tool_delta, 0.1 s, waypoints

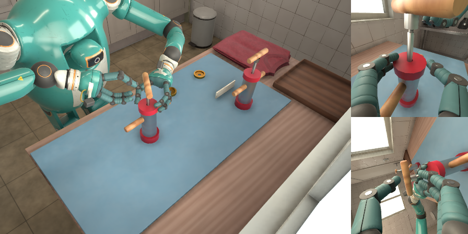R -117 547 611, 92 35 17, -36 93 4, 35, tips 0 -27 146, 12 25 146, -12 26 147. L -65 645 656, -31 20 -93, -95 1 32, 61, tips 0 43 145, 12 -29 147, -12 -41 147. Base. Camera 1683, 3 73 68, 100 -4 0

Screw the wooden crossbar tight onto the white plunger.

R496496499486502505501t500500500i500500500m500499500 L501499500500501500498t500500500i500504499m500501500 B500500500
